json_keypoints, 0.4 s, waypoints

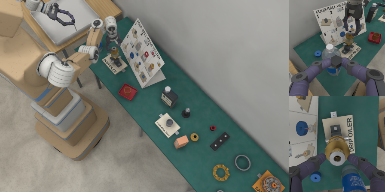R 475 -170 919, 0 0 -100, -91 42 0, 39, tips 0 -28 146, 0 27 147. L 405 89 1064, 43 -70 -57, -85 -52 0, 13, tips 0 14 146, 0 -16 146. Base. Camera -196 -831 2274, 34 20 -92, 58 -82 3
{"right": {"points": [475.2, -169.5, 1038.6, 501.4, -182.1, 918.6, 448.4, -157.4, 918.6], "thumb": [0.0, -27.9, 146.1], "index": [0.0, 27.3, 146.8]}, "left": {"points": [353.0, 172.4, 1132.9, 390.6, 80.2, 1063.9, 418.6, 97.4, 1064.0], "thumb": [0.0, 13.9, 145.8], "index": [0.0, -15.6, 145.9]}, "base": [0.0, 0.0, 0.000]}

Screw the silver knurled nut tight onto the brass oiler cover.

{"right": {"points": [474.4, -169.9, 1038.7, 502.7, -160.5, 918.8, 446.9, -179.1, 918.6], "thumb": [0.0, -27.7, 146.1], "index": [0.0, 27.8, 146.3]}, "left": {"points": [353.0, 172.3, 1133.0, 396.1, 83.5, 1064.0, 413.1, 94.0, 1064.1], "thumb": [0.0, 2.3, 140.7], "index": [0.0, 2.5, 137.9]}, "base": [0.0, 0.1, 0.000]}
